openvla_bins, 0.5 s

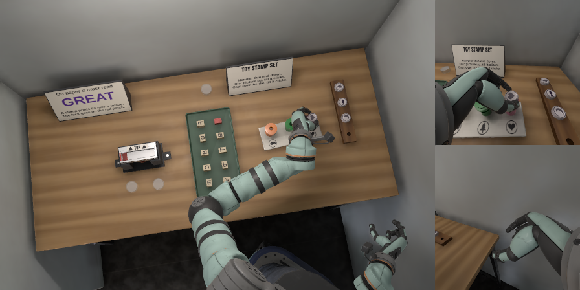R 443 213 1245, -11 -53 84, 99 -17 2, 32, tips 13 9 104, 12 70 106, 6 37 62. L 278 -83 1377, 60 -17 78, 54 80 -25, 14, tips 12 -20 104, 13 -56 105, 6 -37 57. Base. Camera 2205, -2 -22 -98

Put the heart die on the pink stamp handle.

128 128 128 128 128 128 102 128 128 128 128 128 128 128 128 128 128 130 134 128 128 128 0 128 128 128 128 128 128 128 128 128 128 128 128
